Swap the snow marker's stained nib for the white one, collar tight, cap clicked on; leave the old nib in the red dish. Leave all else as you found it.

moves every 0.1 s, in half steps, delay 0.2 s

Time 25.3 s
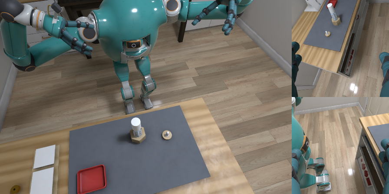C557 R442594378584552512513502401126t500425646i512574647m488574647e356628381 L557586380446563444451530582126t500575645i512426647m488426647e612608452

hold
B505499500
B517498500
B533496500
B545494500
B550493500
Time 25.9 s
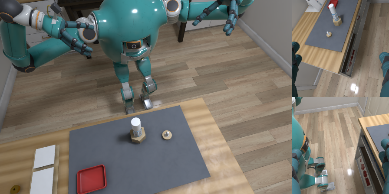C557 R443594374584552512513502401126t500425646i512574647m488574647e357628378 L558585377446563444451530581126t500575645i512426647m488426647e613608449

B549493500
B541494500
B529496500
B512499500
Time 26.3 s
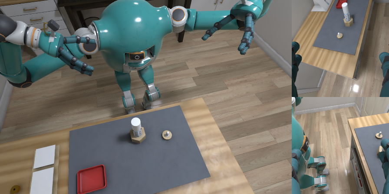C557 R448594351584552512513502401126t500425646i512574647m488574647e362628357 L563586354446563444451529582126t500575645i512426647m488426647e618608428

hold
hold
hold
hold
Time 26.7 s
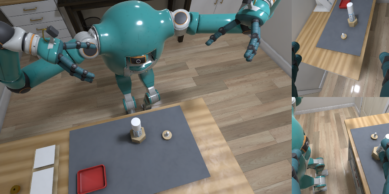C557 R450594347584552512513502401126t500425646i512574647m488574647e363628350 L564586350446563444451530582126t500575645i512426647m488426647e619608421

hold
hold
hold
hold
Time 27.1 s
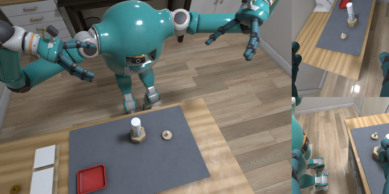C557 R450594347584552512513502401126t500425646i512574647m488574647e363628350 L564586350446563444451530582126t500575645i512426647m488426647e619608421

hold
R505512490500502500500t500503500i500497500m500497500 L481510490502496502500t500497500i500504500m500504500
R512524479500506498500t500512500i500489500m500489500 L462520480504494504500t500488500i500512500m500512500
R517536467498510496500i500488500m500488500 L443528468506492505500t500488500i500512500m500512500
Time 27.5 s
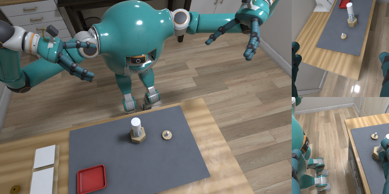C557 R450594347584552512513502401126t500425646i512574647m488574647e363628350 L564586350446563444451530582126t500575645i512426647m488426647e619608421

R522544462498512496500t500510499i500489499m500489499 L431534463505488507500t500490500i500511500m500511500
R524550456498512496500t500507499i500490499m500490499 L423538461505486507500t500493500i500511500m500511500
R524552454498514496500t500506500i500489500m500489500 L424540459505486509500t500494500i500511500m500511500
R524554454498514496500t500506500i500488500m500488500 L422540458507486509500t500495500i500511500m500511500
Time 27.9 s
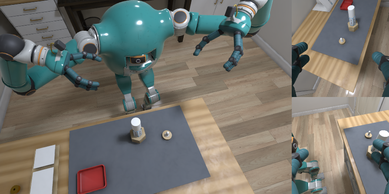C557 R453602340586551507507501400106t500437646i512561647m488561647e364634351 L553592343447563443444525579106t500563646i512439647m488439647e618609415

R527556452498514496500t500506500i500487500m500487500 L422540458507486509500t500494500i500511500m500511500
R526554454498516496500t500508500i500488500m500488500 L422538458505488507500t500493500i500511500m500511500
R526554454498516496500t500508500i500488500m500488500 L422540458505488507500t500492500i500511500m500511500
R524554454498514496500t500509500i500495500m500495500 L423540461507486509500t500491500i500505500m500505500
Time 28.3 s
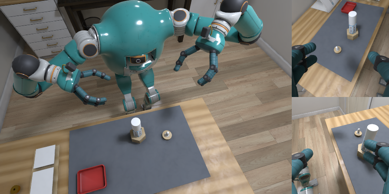C557 R460615328588547496495500400082t500446645i512545646m488545646e365643353 L533602333450563441434516573083t500554646i512454647m488454647e613610402

R525554452498514496500t500509500i500495500m500495500 L424540459507486509500t500491500i500505500m500505500
R527554452498514496500t500509500 L422538458505486509500t500491500i500504500m500504500
R526552454498514496500t500505500i500499500m500499500 L424538459505486509500t500491500
R524548460498514496500t500505499i500494499m500494499 L427536461505488507500t500499499i500505499m500505499
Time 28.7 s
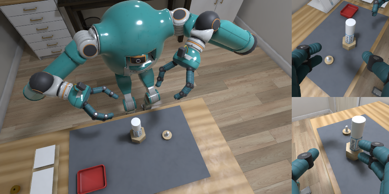C557 R466627318589544486485500401063t500457646i512537647m488537647e367650355 L516611324453564439426508567065t500544646i512462647m488462647e604611387

R520542464498512496500t500503500i500499500m500499500 L431534465505488507500t500492498i500509498m500509498
R515532473498510496500t500505500i500496500m500496500 L446526473504490504500t500497500i500502500m500502500
R510522483t500502500i500502500m500502500 L464518480504494504500t500498500i500497500m500497500
R505512492t500501500i500502500m500502500 L483508490i500495501m500495501
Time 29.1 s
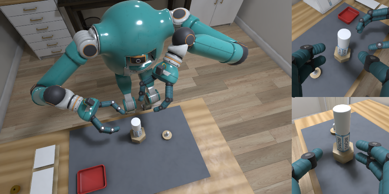C557 R471637309588541478476500403054t500462645i512533646m488533646e369655356 L500619316455564438420501559050t500536645i512469646m488469646e591614374

R502504496500502500500 L496504498
hold
hold
R518506498t500503500i500497500m500497500 L493516489t500496500i500503500m500503500
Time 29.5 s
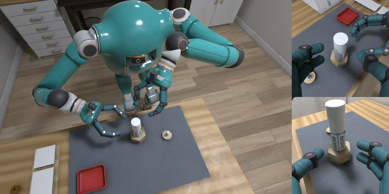C557 R472639307588541476474500404053t500464645i512535646m488535646e370657356 L497620314456564438419500558054t500536645i512465647m488465647e587615371

R539516494t500504500 L482532476
R549522489t500503500 L477542466t500497500i500503500m500503500
R551522489t500505500i500496500m500496500 L475544464t500495499i500504499m500504499
R545520492t500511498i500491499m500491499 L477536470498498500500t500499500i500501500m500501500
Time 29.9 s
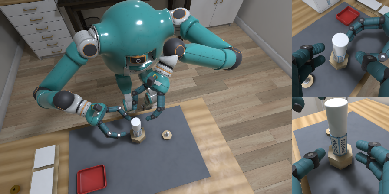C557 R478641306588541476474500404049t500467645i512533646m488533646e372658354 L494625310455565438419500558049t500533645i512467647m488467647e585617370

R533516493t500499500i500499500m500499500 L482526476t500501500
R516508496i500502500m500502500 L491514487500500500500
Rt500494501
hold
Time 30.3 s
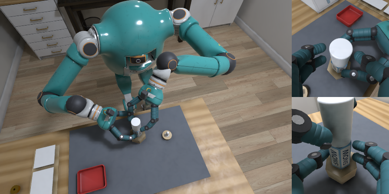C557 R487645304588541476474500404039t500472645i512528646m488528646e378659349 L490632304456564437418500558046t500532645i512469647m488469647e580621367

hold
Rt500504500i500496500m500496500 Lt500496500i500504500m500504500
Rt500512500i500489500m500489500 Lt500489500i500512500m500512500
Rt500512500i500489500m500489500 Lt500489500i500512500m500512500
Rt500511500i500489500m500489500 Lt500489500i500512500m500512500
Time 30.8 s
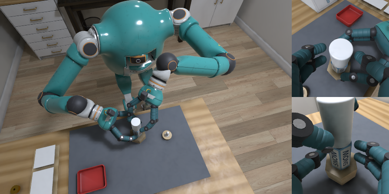C557 R487645304588541476474500404042t500470645i512529646m488529646e378660348 L490633304456564437418500558043t500531645i512470647m488470647e580621367

Rt500505498i500497499m500497499 Lt500495499i500504499m500504499
Rt500514493i500490496m500490496 Lt500486495i500510496m500510496
Rt500523489i500483493m500483493 Lt500477490i500517493m500516493
Rt500523489 Lt500476489i500518493m500517493
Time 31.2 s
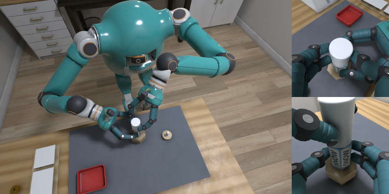C557 R487645304588541476474500404029t500477646i512523647m488523647e378660348 L490632304456564437418500558028t500524646i512478648m488479647e580621367

Rt500525490i500481494m500481494 Lt500474489i500520493m500519493
R500502500t500524490 L500496500t500475489i500520492
R498504500 L500492500
R498508500i500481493m500481493 L500488500
R500510500 L500482500
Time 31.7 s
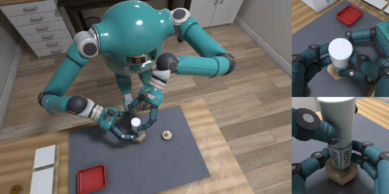C557 R487645304588540476474500404027t500478645i512522646m488522646e378660348 L490633304456565438418500558026t500522645i512479647m488479646e580621367

L500486500
R498512498 L500484500
R500510500 L500480498
R500508500 L500478498
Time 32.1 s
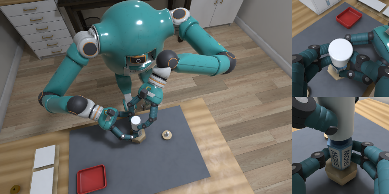C557 R487646304588540475473500404027t500478645i512522646m488522646e378660349 L490630304456564437418500558026t500522645i512479646m488480646e580620366

R500504500 L498474498
R500502500 L498468500
R500500500 L500466500
R500498500 L500466500
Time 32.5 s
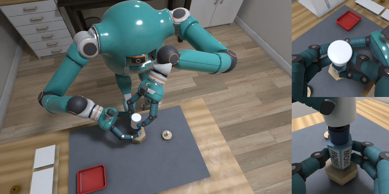C557 R487645304588540476473500404027t500478645i512522646m488522646e378660349 L490624304456564437418500558025t500522645i512479646m488480646e579616366

L500472500
L500480500
L500490500
hold
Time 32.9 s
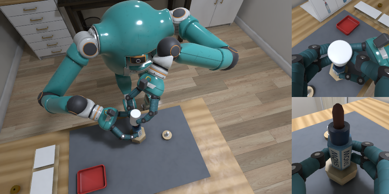C557 R487645304588541476474500404027t500478645i512522646m488522646e378660348 L490617304456564437418500558025t500522645i512479646m488480646e578612365

hold
Rt500518493i500486495m500486495 L522496506498502502500
R498498500t500506498i500495499m500495499 L547490512498504502500
R490488503506506505500t500499500i500501500m500501500 L571486517496506504500
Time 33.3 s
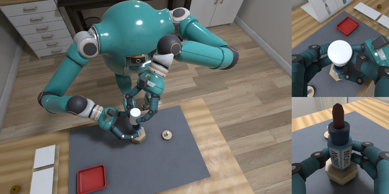C557 R487645304588541476474500404027t500478645i512522646m488522646e378660348 L490616304456564437418500558025t500522645i512479646m488480646e577611365

R477474506511512511500t500498500i500502500m500502500 L584482520496508504500
R469460509515516515500t500498500i500503500m500503500 L592482523496508504500
R467456511518520518500t500497500i500504500m500504500 L592482523493508505500
R477462508520522520500t500495500i500505500m500505500 L592482521495508506500
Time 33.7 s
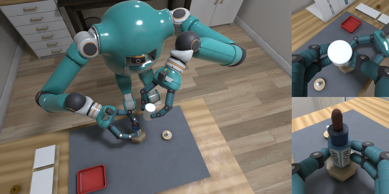C557 R484643304585545474469503405031t500476645i512524646m488523646e377656347 L504613307452561438421500561025t500522645i512479646m488480646e590613373

R489468505522522520500t500495500m500504500 L594482521496508504500
R496470502522522520500i500503500m500503500 L594482521496508504500
R498472502522524520500 L594482521496508504500
R500474500520524520500 L588482520496506504500
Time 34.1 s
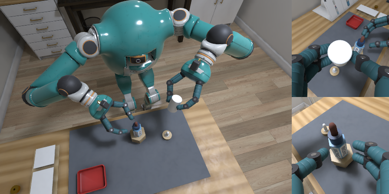C557 R479635306573561469453511412040t500471645i512528646m488528646e375640340 L525609312446557438425500566025t500522645i512479646m488480646e604617388

R502474500520524520500 L582484520496506504500
R504476498520522520500 L565488514496506504500
R506478499522522520500 L543490508
R506480499522524520500 L522496504500502502500
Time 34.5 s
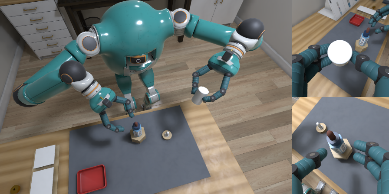C557 R478629306557576468436516425043t500470645i512530646m488530646e383625330 L544605317441553439428500570025t500522645i512479646m488480646e613619401

R508480499520524520500e551454471
R510482497520522518500e544442480 L500500500
R512484497520522518500e540438486
R515488495520522520500e545440486 L500500500
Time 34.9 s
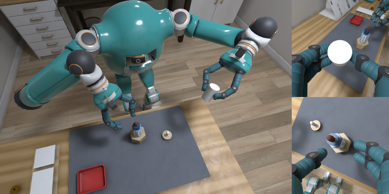C557 R479625306541587472423516438043t500470645i512530646m488530646e395615323 L550603318439551440430500571025t500522645i512479646m488480646e614620404

R516490496520524520500e547444490 Le500502500
R521496494522524520500e549448493
R523500492520522520500e553456493
R525502490518522518500e555458495
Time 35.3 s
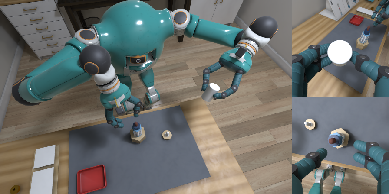C557 R482622305521596482410511457043t500470645i512530646m488530646e405602320 L550603318439551440430500571025t500522645i512479646m488480646e614620404

R527504492519522516500e553466497
R521504494515516513500e544476498
R513504495509510509500e530486499
R506502497504506504500
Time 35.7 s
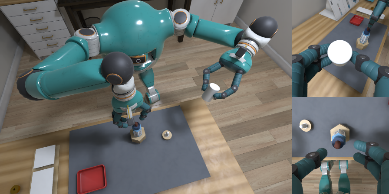C557 R487622304506600494404504472043t500470645i512530646m488530646e417593319 L550603318439551440430500571025t500522645i512479646m488480646e614620404

hold
hold
R500512500500508500500t500503500i500496500m500496500e492494503
R500526498500516500500i500498500m500498500e487490505
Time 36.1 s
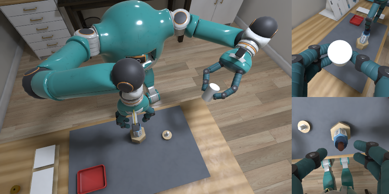C557 R489623304500600500402500480043t500470645i512530646m488530646e421591319 L550603318439551440430500571025t500522645i512479646m488480646e614620404

R500536498500524498500t500510498i500492499m500492499
R500542500500528498500t500501500i500498500m500498500
R500538500500524500500t500508498i500493498m500493498
R500526500500516500500t500497502i500501501m500501501
